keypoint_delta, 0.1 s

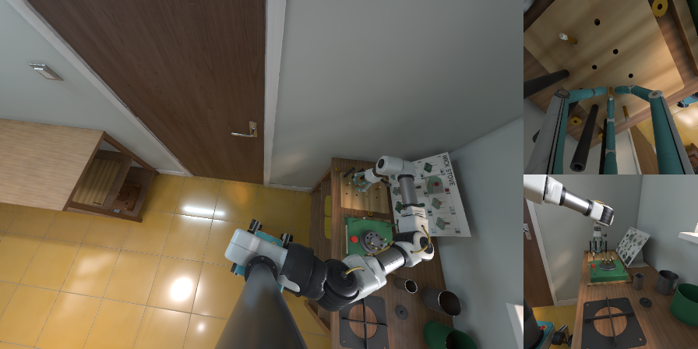R 582 1087 362, -1 100 0, -96 -1 -29, 19, tips 0 -16 199, 14 8 199, -14 8 199. Base. Camera 1137, -1 93 37, 100 1 0

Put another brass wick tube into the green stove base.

R500500500492500497508500502t500505500i496498500m502499500 B500500500
